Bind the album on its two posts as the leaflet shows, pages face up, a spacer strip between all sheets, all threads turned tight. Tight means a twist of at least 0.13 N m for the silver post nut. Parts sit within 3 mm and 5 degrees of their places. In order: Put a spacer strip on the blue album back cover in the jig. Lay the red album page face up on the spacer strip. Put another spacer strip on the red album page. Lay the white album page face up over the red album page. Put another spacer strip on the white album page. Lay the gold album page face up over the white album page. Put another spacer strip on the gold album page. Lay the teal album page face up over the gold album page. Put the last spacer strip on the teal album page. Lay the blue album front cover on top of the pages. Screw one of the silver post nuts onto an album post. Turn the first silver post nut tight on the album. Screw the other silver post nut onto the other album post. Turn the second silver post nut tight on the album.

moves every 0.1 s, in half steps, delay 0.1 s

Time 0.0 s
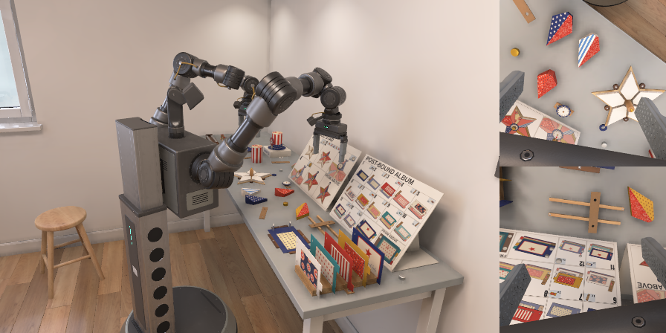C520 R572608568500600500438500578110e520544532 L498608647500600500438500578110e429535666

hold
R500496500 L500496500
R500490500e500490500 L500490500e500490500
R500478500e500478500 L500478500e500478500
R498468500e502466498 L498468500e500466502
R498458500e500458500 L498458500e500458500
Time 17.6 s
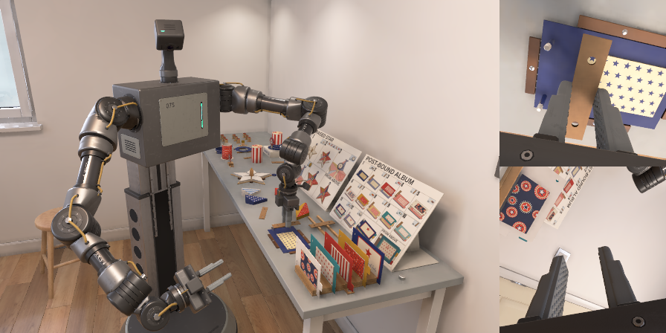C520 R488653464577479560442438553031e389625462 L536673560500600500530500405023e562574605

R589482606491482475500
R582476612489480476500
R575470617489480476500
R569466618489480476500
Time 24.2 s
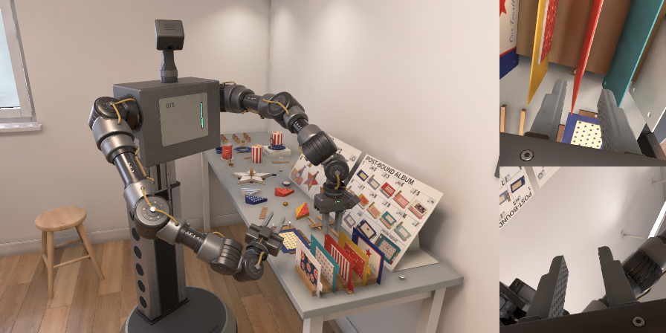C520 R524641516543466583410475537031e433624477 L566650507502600501405503468032e530563559

L505544505
L505542503
L500532502
L500516500
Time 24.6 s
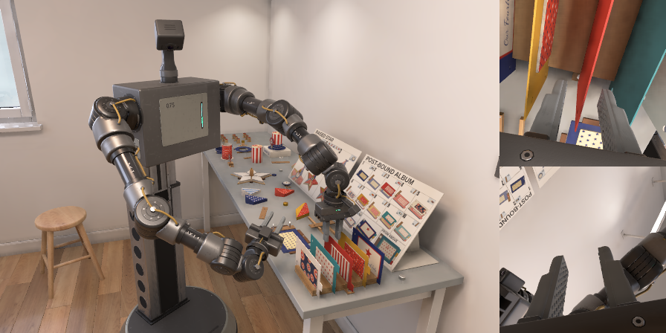C520 R524641516543466583410475537031e433624477 L567658508502600502405503469032e529569558

L500506500
L500500500
hold
hold
L500500500500500500468
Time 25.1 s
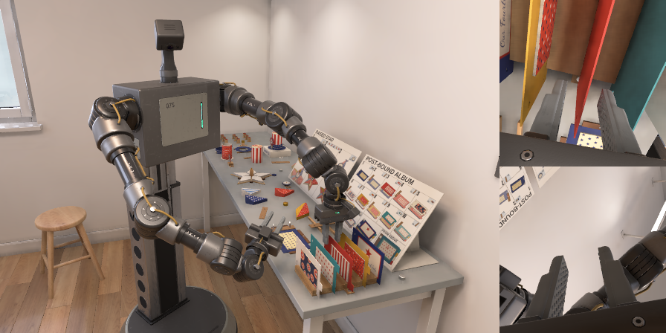C520 R524641516543466583410475537031e433624477 L567660508502600501405503469032e529571558

hold
hold
hold
hold
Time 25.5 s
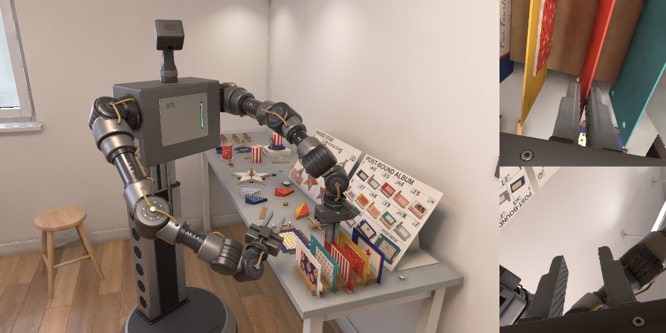C520 R524641516543466583410475537031e433624477 L567660508502600501405503469001e529571558

hold
L500492502
L500482502
L502458500
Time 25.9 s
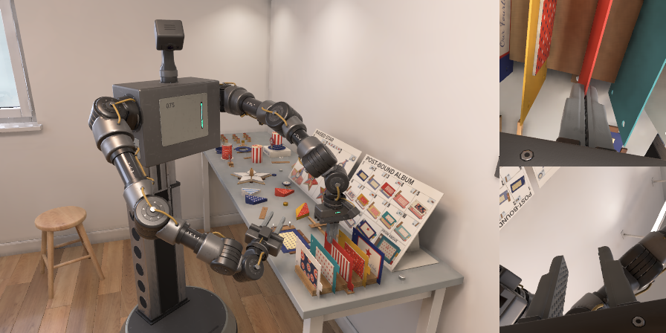C520 R524641516543466583410475537031e433624477 L567659508502600501405503469000e529571558

L500430500
L500400502
L497384507498502500500e519416521
L493394524495506503500e540418547
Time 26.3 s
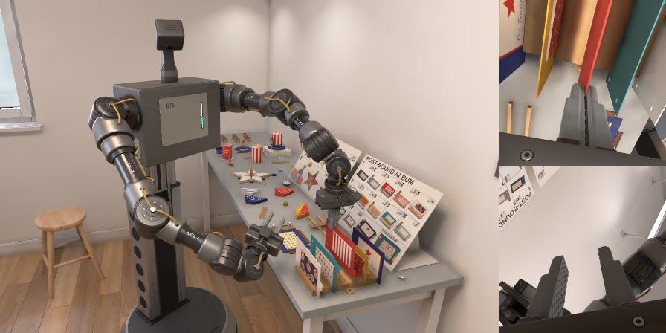C520 R524641516543466583410475537031e433624477 L567644508503600501405503469000e531561560

L483420548491514508500
L477450576486522511500
L470474600479532515500
L463488616475536517500
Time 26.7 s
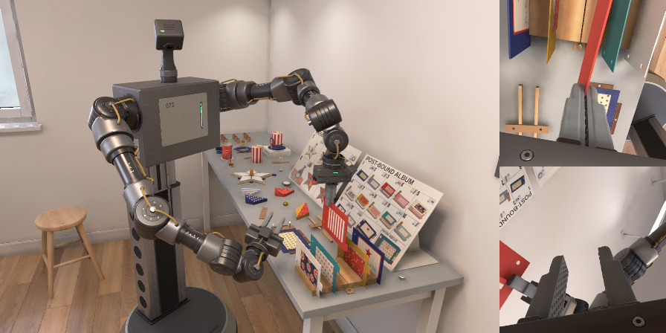C520 R524641516543466583410475537031e433624477 L564630518498600494402497480000e544545576

L456494625473540520500
R500498502 L453496628473540520500
R504496507 L453498630471542520500
R513490522 L454498626474540522500
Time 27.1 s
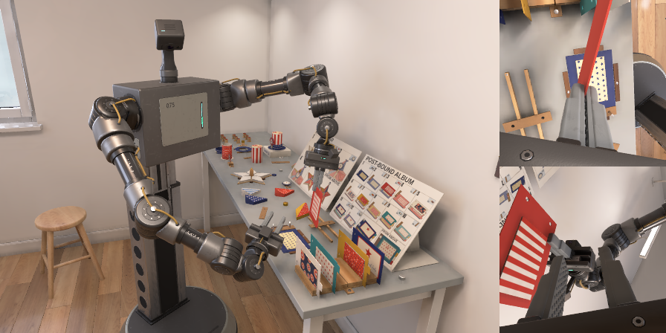C520 R524641517543466583410475537031e433624477 L556629542483596479402484508000e562543612

R523484540 L459498617475536519500
R529478553 L465498597481530516500
R533476561500498500500 L476500562488520511500
R532478557 L486500531493512507500
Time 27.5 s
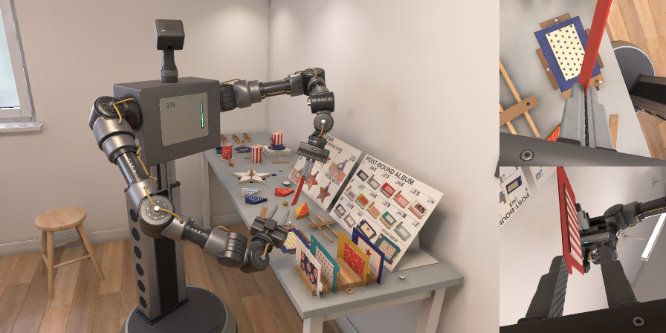C520 R529638525543466583410475537031e435624479 L549628563467590470408478533000e565548642

R525482544
R516488529 L498502502
R507494515
hold
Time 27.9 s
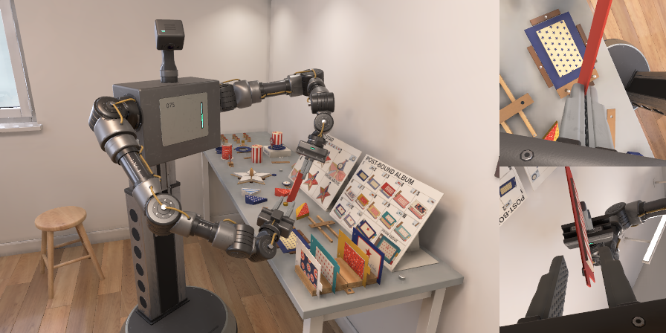C520 R533635533542466584410475536031e439625483 L548628565464588469410476536000e564550647

hold
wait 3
R500498500500500500468
hold
hold
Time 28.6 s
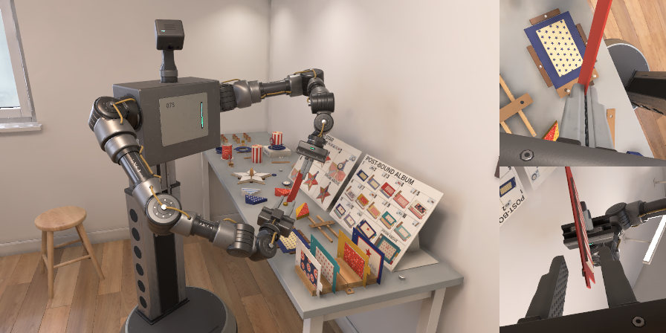C520 R533634533543466584410475536031e439625484 L548628565464588470410476536000e564550647

hold
hold
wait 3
L500500500500500500530
hold
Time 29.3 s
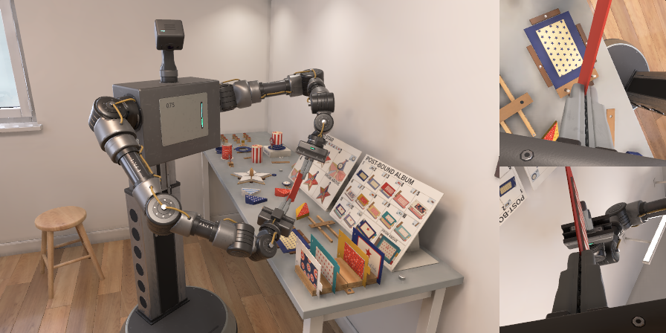C520 R533634533543466584410476536001e439625484 L548628565464588470410476536000e564550647

hold
hold
hold
hold
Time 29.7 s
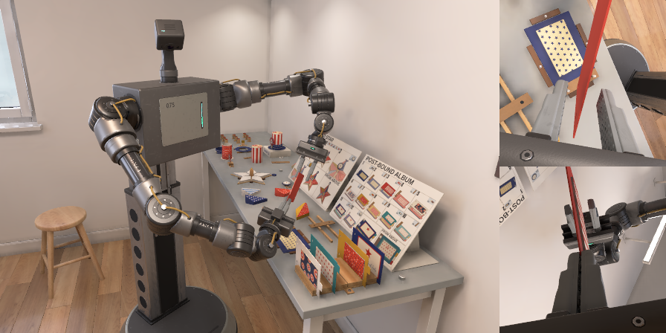C520 R533634533543466584410475536001e439625484 L548628565464588470410476536030e564550647

L500498500500500500540
L500496502500500500540
R500502500500500502500 L503488504500500500540
R500508498500500510500 L510474510500500500540
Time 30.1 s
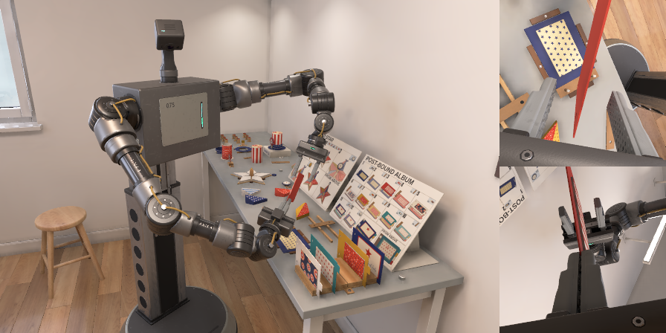C520 R533634533543466584410475536001e439625484 L548628565464588470410476536059e564550647

R501516496501498522500 L515462513500500500540
R502524491504496540500 L515464511
R506534489505496554500 L510474508
R505542485507496562500
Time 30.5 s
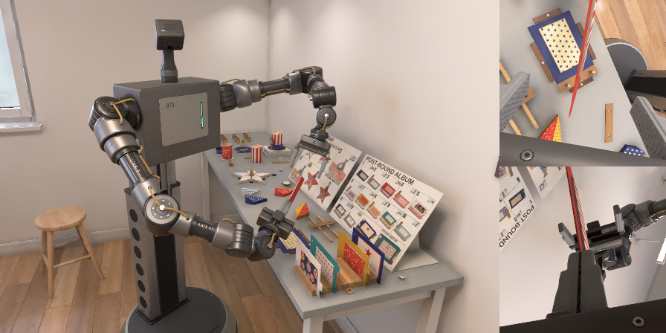C520 R534637532546471584414462534001e438625483 L550622568464588469410476536107e564547650

R505544485505496564500e490494482 L496506501
R503544487505496564500e497488484 L487534498
R502542487505496564500e505484487 L477562497
R501542485505496564500 L467592497
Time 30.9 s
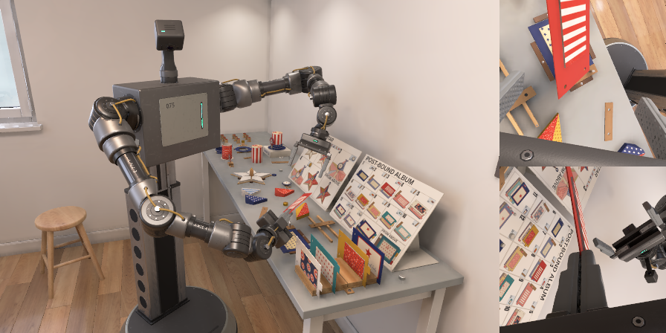C520 R535646530552489585437428530001e436624480 L550623568464588470410476536110e564548650

R502544487505496564500 L458614496
R502546487505494564500 L456626495
R502546489506496558500 L456624495e508566472
R500548492505496546500 L460610496
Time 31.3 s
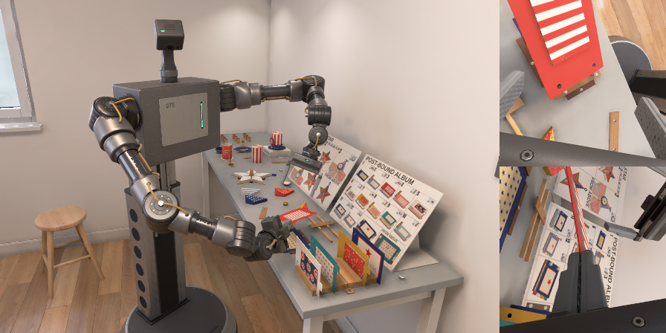C520 R535655527550509586473407525001e441619479 L543644567464588470410475536110e566559646

R499548494503498532500 L467590499
R499540496500498518500 L479556498
R500528498 L492528500
hold
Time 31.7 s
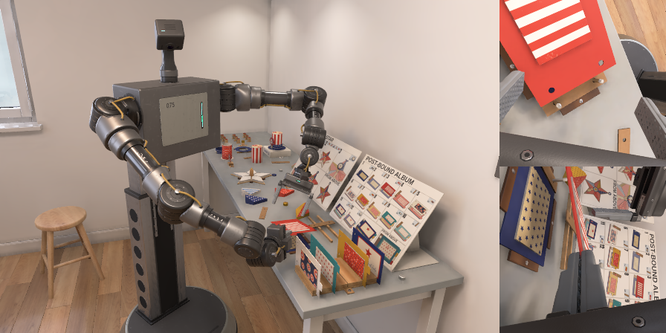C520 R535663525545518587496403523001e449614484 L536662566464588470410475536110e566569641

L498502500
hold
hold
R496502511
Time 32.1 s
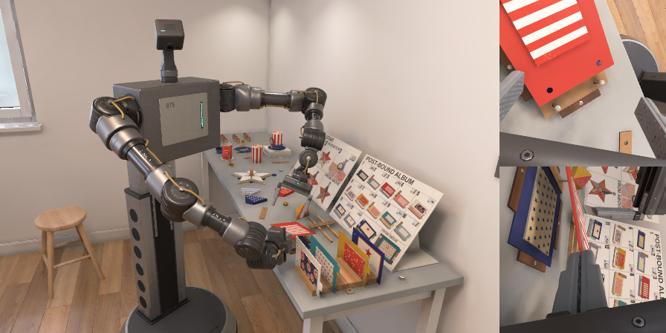C520 R535665525545519587496403523001e451614486 L536663566464588470410476536110e566570641

R494502520
R490502529502502500500 L500500500
R488502529
R489504525500502500500
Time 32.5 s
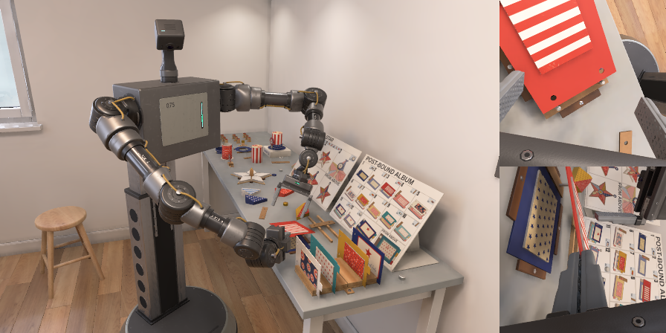C520 R534666529545519587496403523001e448616485 L536663566464588470410476536110e566570641

R495506513
R497512505
R498514502
R500516500
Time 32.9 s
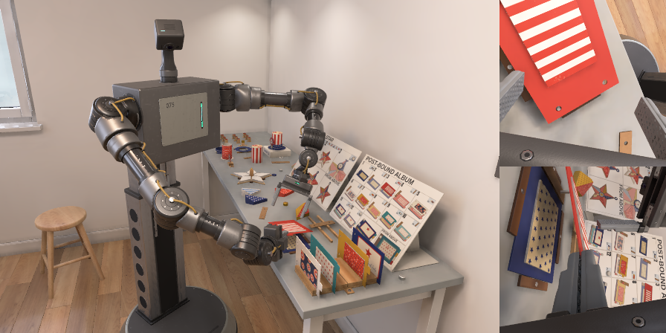C520 R533667532546519587497403523001e445620485 L536663566464588470410476536110e566570641

R500516500
R500514500
R500510502
R500506500
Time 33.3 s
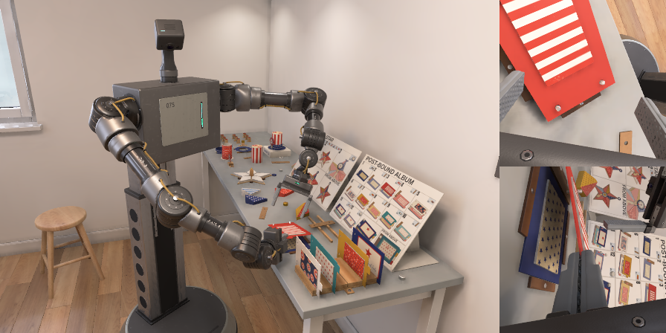C520 R532670532546519587497403523001e447620487 L536663566464588470410476536110e566570641

hold
hold
hold
R500500500500500500540 L502494500507492496460
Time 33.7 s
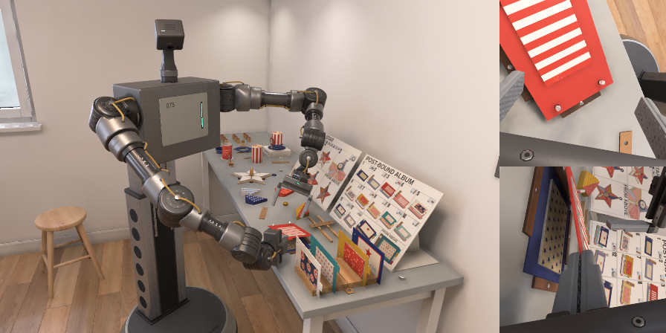C520 R533671532546519587497403523001e447620487 L536663566464588470410476536110e566570641

R500500500500500500540 L502486502513482491460
R500500500500500500540 L504474501521468485460
R498500500500500500540 L505466505529458482460
R498500500500500500540 L507460505534450479460
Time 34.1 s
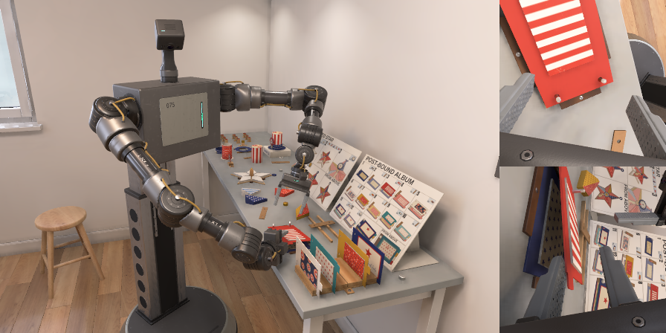C520 R533671532546519587497403523040e447620488 L537660567474593474404479520084e566567639

R500500498 L507458505536448478463e498440421
R502500489 L507458505534448479500e492438412
R502498481 L507462507533454481500
R504500471 L506472507525466485500
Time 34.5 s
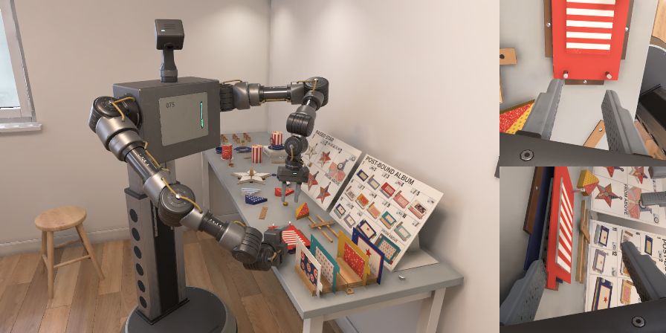C520 R533671531546519587497403523073e448619488 L538652568494599491402492482040e566557626

R505498462 L503482504516478491500
R497488458 L501492504
R488478460500500498460
R479462466500500492460
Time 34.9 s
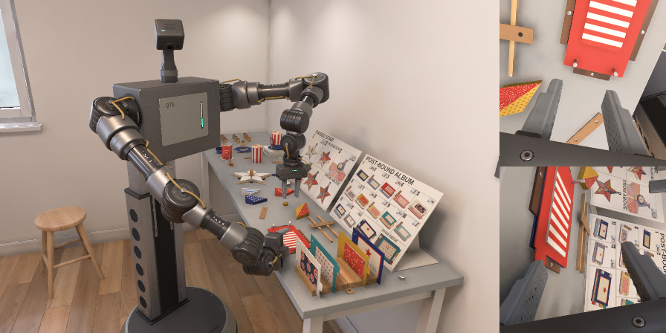C520 R533670524546519587497403523073e451616488 L539648568500600500405500469040e564552616

R474448473499500484460 L498500498
R477444478497502468465
R485450485496504452500
R491458494496504440500
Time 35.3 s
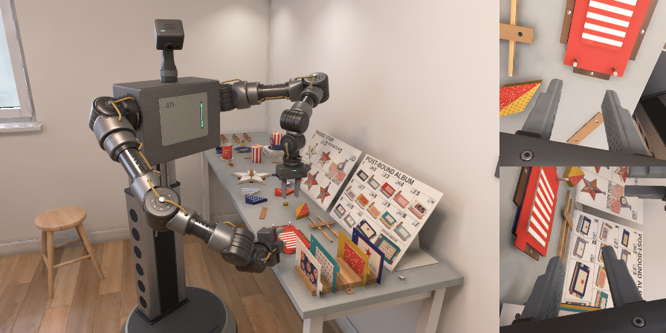C520 R528660519549513586482405524033e440617478 L539648568500600500405500469040e564552616

R495458497495504434500
R495460497494504432500
R495460495494504432500
R493462493494504432500
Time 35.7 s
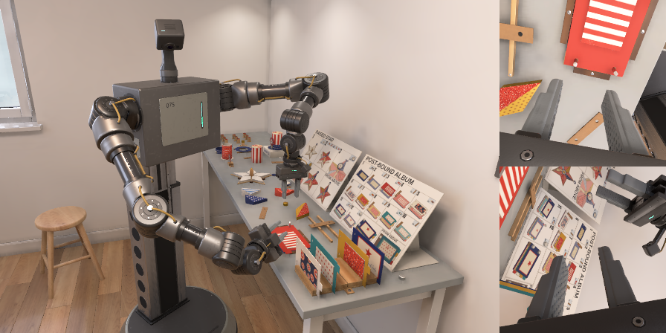C520 R527652518553493585444423529031e433622475 L539649568500600500405500469040e564552616

R491462496495504434500
R491462498495504434500
R491464498495504438500
R493472497496504450500
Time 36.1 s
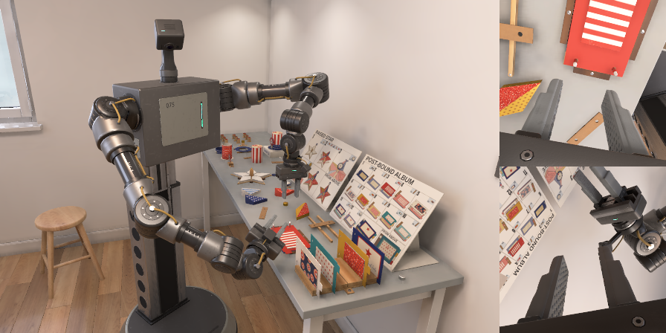C520 R526645517548474584417456534031e433623476 L539648568500600500405500469040e564552616

R494482499497502466500
R496490499498502482500
R498494500500500492500
R500498500
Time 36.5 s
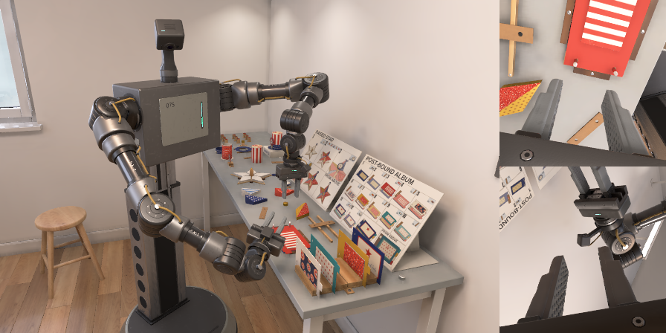C520 R525641516543466584410476536031e435622478 L539649568500600500405500469040e564552616

hold
hold
R500482500
R500462500
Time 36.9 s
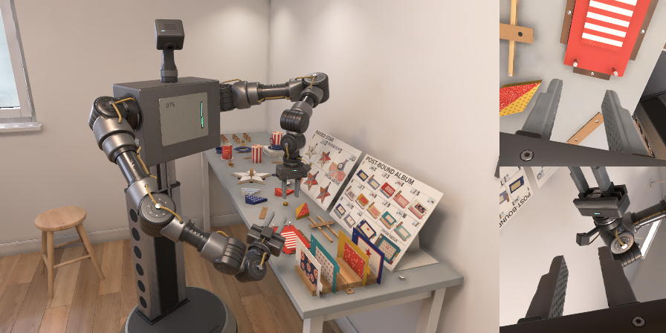C520 R525641516542465584410476536031e436622478 L539649568500600500405500469040e564552616

R500432500
R500408500
R500392498
R498396498
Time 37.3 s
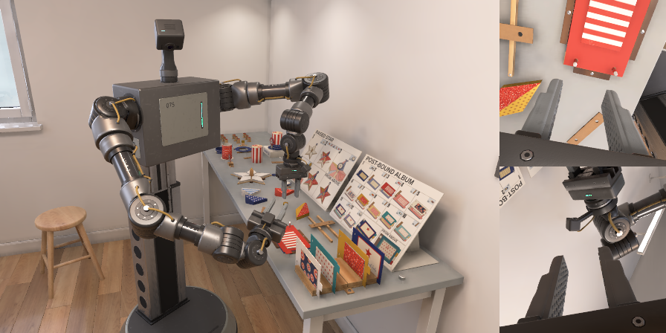C520 R525627517542466584410476536031e431621474 L539649568500600500405500469040e564552616

R498416498
R500442500
R500470500
hold
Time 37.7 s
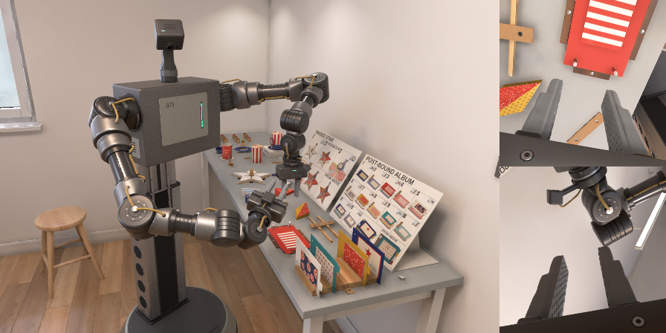C520 R525612516542466584410476536031e427620469 L539648568500600500405500469040e564552616

hold
hold
B500500502
B500500510
B500500523
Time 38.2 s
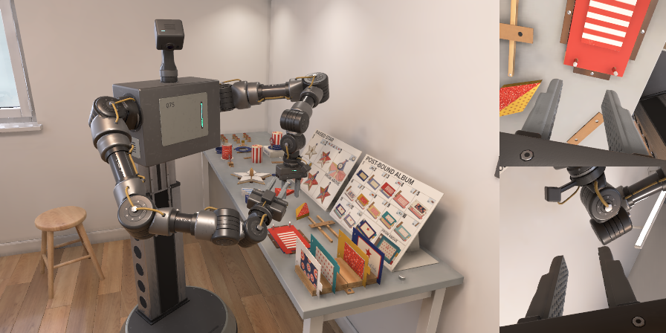C520 R525611516542466584410476536031e427619469 L539648568500600500405500469040e564552616

L501500504 B500500537
R503498505 B500500548
L501500506500498500500 B500500558
B500500566
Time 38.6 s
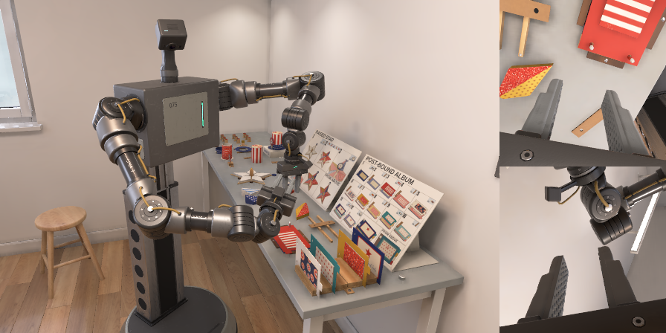C520 R532611527534465587407476527031e439619471 L541648580500600500408500460040e561552630

R500500502 B500500572
B500500576
B500500580
B500500582
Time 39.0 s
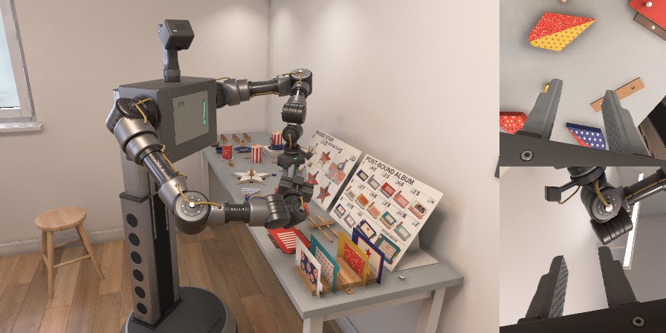C520 R544611552516465592403476508031e464619479 L541648606500600500419500442040e552552659

B500500579
B500500576
B500500571
B500500563
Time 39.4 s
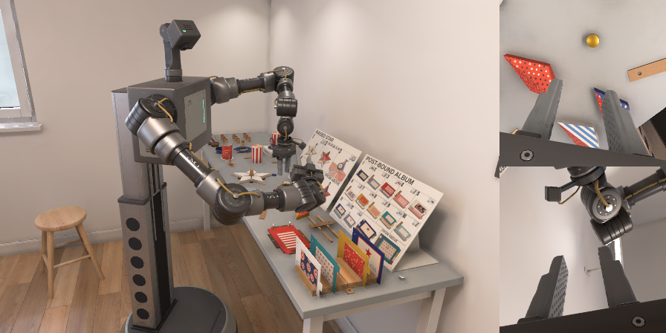C520 R551611583494465594404476485031e490619493 L536649635500600500434500425040e534552688

B500500554
B500500544
R499500496 B500500533
B500500520
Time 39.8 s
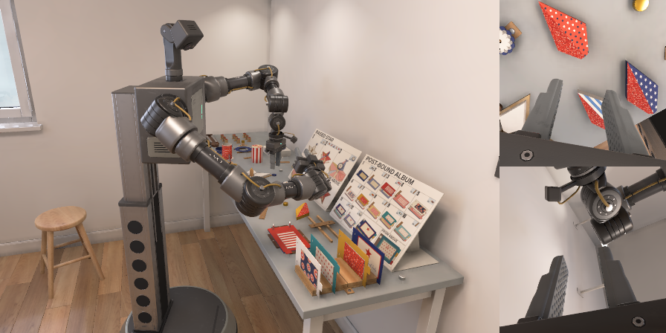C520 R551611605479466591408476470031e506619506 L528649654500600500447500415040e517552706

L501500496
R501500494
hold
R500500498
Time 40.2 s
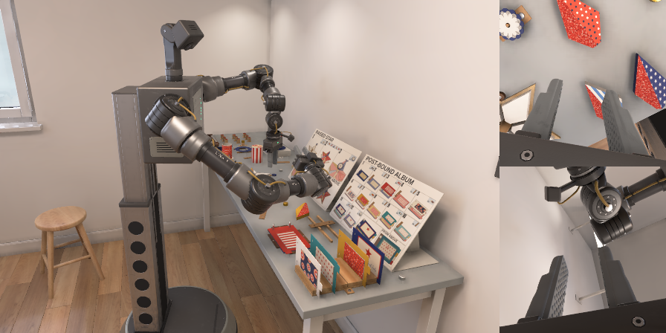C520 R550611610476465591409476466031e509619509 L526649658500600500450500413040e513552710

L500498500500502500500
hold
L500500500
hold
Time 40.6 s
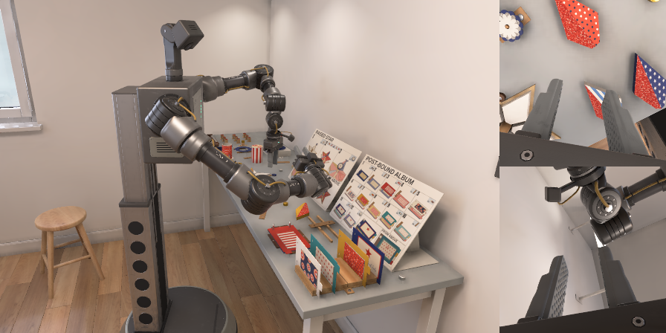C520 R550611609476466591409476466031e509619509 L526648657500600500450500414040e513551709

hold
hold
L501500504500500500497
L502504522500496500500
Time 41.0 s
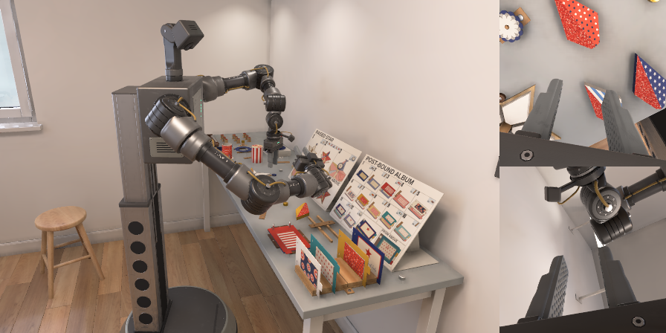C520 R550611609476465591409476466031e509619509 L526649657500600500450500414040e513552709

L506508548500492500500
L511514585500486500500
L516518617500482500500
L518520637500480500500
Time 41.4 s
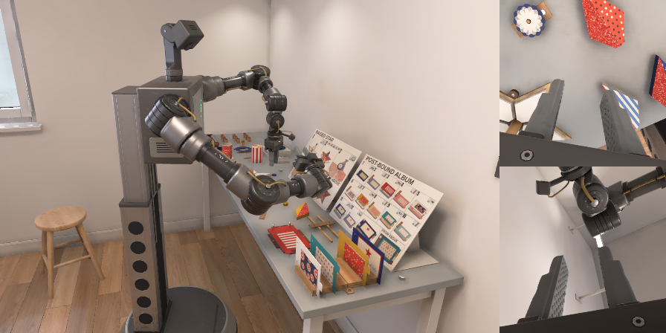C520 R550611609476465591409476467031e509619509 L528650669500600500455500411037e509553716

L517522643500480500500e427514580
L517522643500478500500e429510570
L519522641500478498500e438512554
L521522641500478498500
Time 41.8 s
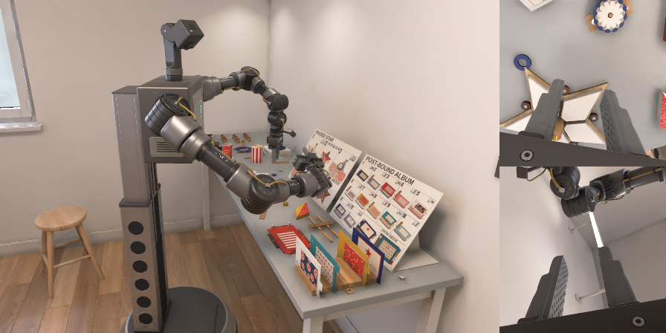C520 R550611609476466591409476467031e509619509 L532655697499600500469500405037e495556732

L521520643502478500500
L519522641502478500500
L519522641502478500500e473530520
L518522639502480500500e486526513
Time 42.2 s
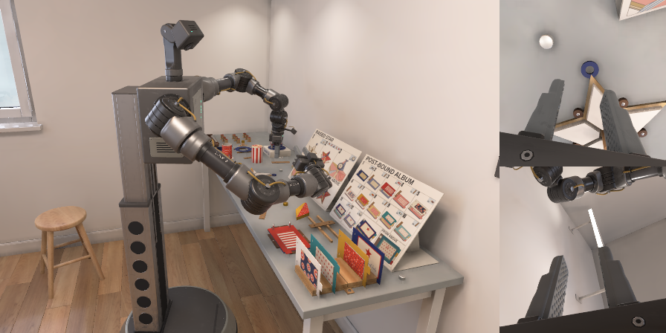C520 R550611609476466591409476467031e509620509 L535659725499600500483500401037e486559740

L521522641500478500500
L523522642502478498500
L522528636502478498500
L518544617502480500500
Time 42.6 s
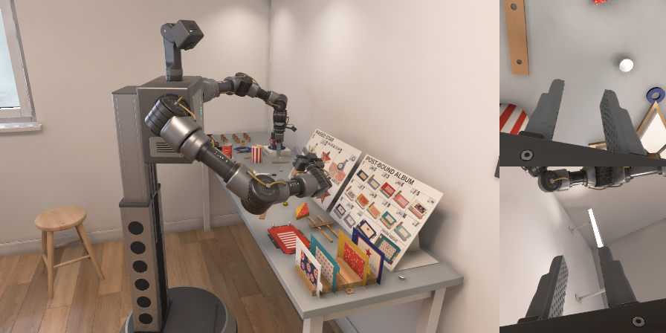C520 R550611609476466591409476467031e509619509 L539664752500600499498499400037e485565740

L514562597502480500500
L512566567502484500500
L508560541502488500500
L507538515
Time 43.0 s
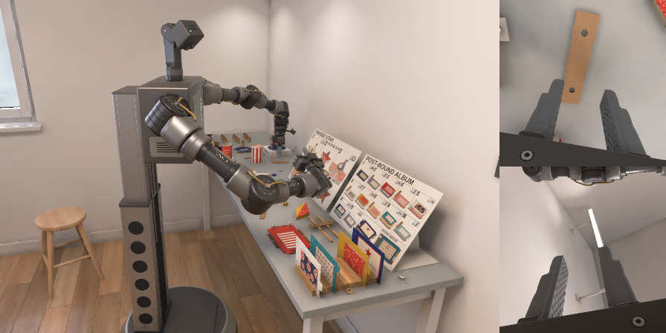C520 R550611609476466591409476467031e509619509 L541675770500600499510499401037e497580730

L505518503
hold
hold
hold
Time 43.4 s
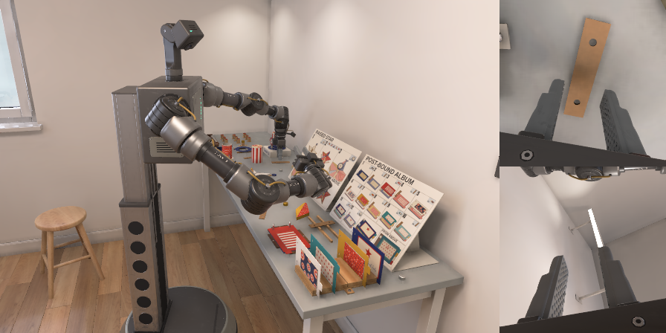C520 R550611609476465591409476466031e509619509 L542678771500600500512500401037e500588724

hold
L500506500
L498514500
L498526500500502498500
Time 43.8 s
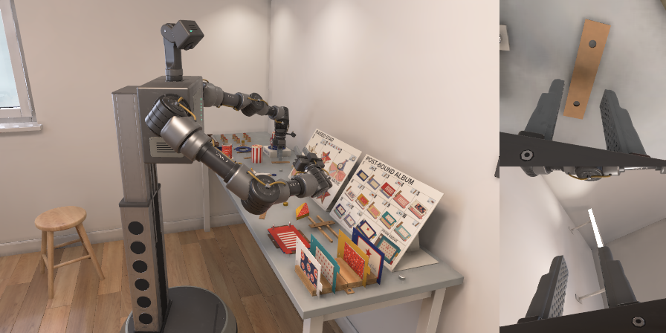C520 R550611609476465591409476466031e509619509 L542679771500600500512500401037e500588724

L500530500
L500526500
L500514500
L500506500
